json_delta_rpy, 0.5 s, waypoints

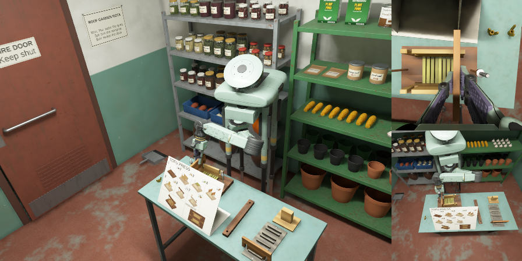R 514 -165 949, 29 -4 -96, -12 -99 0, 11. Base. Camera 1753 653 2105, -71 -46 -53, -49 86 -10

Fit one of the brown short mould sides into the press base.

{"arm": {"position": {"x": 0.2, "y": 0.0, "z": -40.2}, "grip": 0.00}}
